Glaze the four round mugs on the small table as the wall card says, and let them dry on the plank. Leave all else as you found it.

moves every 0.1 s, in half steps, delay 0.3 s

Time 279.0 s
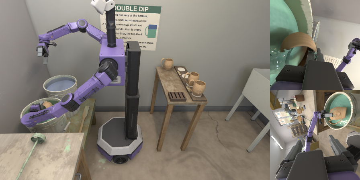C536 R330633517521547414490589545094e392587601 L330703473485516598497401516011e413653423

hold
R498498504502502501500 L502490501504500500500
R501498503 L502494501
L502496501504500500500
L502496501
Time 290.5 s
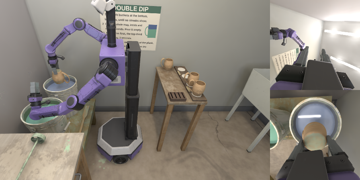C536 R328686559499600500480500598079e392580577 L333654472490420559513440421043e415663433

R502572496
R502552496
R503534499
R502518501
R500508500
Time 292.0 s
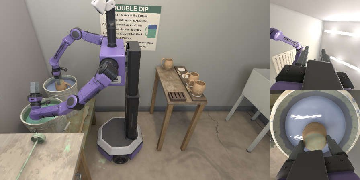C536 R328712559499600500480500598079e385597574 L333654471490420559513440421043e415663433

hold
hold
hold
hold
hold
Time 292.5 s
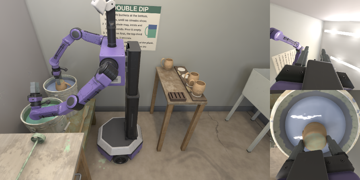C536 R328712559499600500480500598079e385597574 L333654471490420559513440421043e415663433

hold
hold
hold
hold
hold
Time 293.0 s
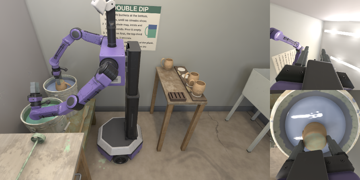C536 R328712559499600500480500598079e385597574 L333654471490420559513440421043e415663433

hold
hold
hold
hold
hold
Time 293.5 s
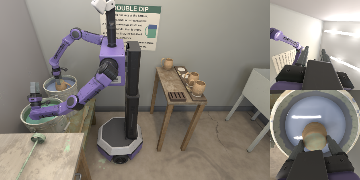C536 R328712559499600500480500598079e385597574 L333654471490420559513440421043e415663433

hold
hold
hold
hold
hold
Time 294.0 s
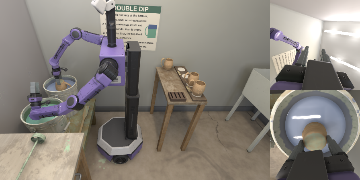C536 R328712559499600500480500598079e385597574 L333654471490420559513440421043e415663433

hold
R500462500
R500424500
R498392499
R503384499501500498500
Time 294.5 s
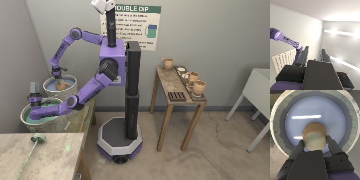C536 R328712559499600500480500598079e385597574 L333654471490420559513440421043e415663433

R501382498
R500382500
R500384500498500499500
R499388502494500499500 L501498503
R501398503486500498500 L503498521496498498500
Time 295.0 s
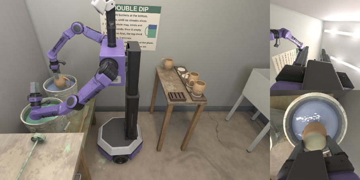C536 R328693559500600500480500598079e390584576 L333654471490420559513440421043e415663433

R501410507478500496500 L504496542494498499500
R500424509468500493500 L506496561490498497500
R499434511460500492500 L507494572487498498500
R501444512455500492500 L507494577486498498500
R501448512453500491500 L507494579486498498500
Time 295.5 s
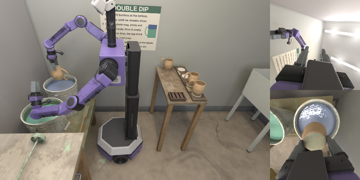C536 R328671560502600493480507598079e397573582 L333654474489421560514439422043e415663432

R501452512453500491500 L507494579486498498500
R500456509453500491500 L507494579487498498500
R501460507453500491500 L508494579487498498500
R502462505453500491500 L508496579487500496500
R503464504453500491500 L507496577487498496500
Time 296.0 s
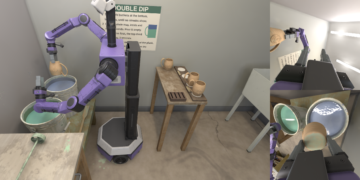C536 R328659562508592463481538591079e399575600 L334652490487427567514432428043e416663429

R504468502453500491500 L507496577486498498500
R505472498452500490500 L507494577487498498500e494500513
R504472497452500490500 L507494577487500498500e493500514
R504474495452502490500 L506494574488500497500
R503476493453502491500 L507494568488498497500
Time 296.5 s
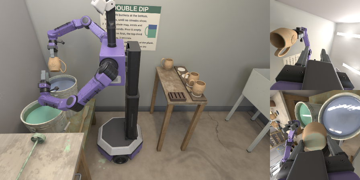C536 R328652563514574434485568572079e399584612 L336651507485433573513425435043e415662430

R505480489455500492500 L506496552490498497500
R506482487458500491500 L505498536
R505486489468500493500 L502498519496500500500
R503490493478500496500 L500498509
R503494495487500498500
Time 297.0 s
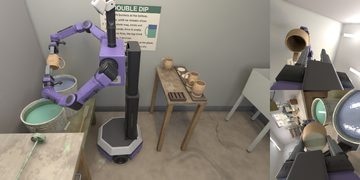C536 R329647562518546413491589545079e398594619 L337650522483440578512420441043e413662433

R504496495492500498500
hold
R503496499496500498500
hold
hold
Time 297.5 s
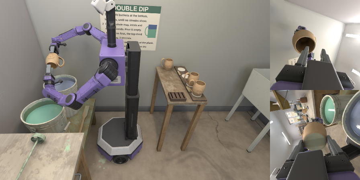C536 R330645560519531407494595530079e397599621 L337650525483442580512419443043e413661434

R500498500
hold
hold
L497480525
L492462549
